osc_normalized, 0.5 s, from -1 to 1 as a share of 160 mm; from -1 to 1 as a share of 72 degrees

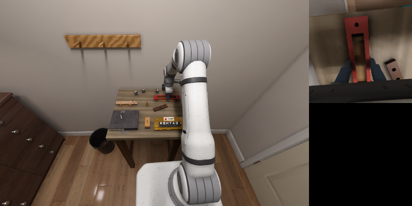R 638 2 25, 0 0 -100, -100 5 0, 41. Camera 3 145 678, 66 -5 -75, -7 -100 0

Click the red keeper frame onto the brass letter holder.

[-0.393, 0.021, 0.301, 0.002, -0.150, 0.000, 0.42]
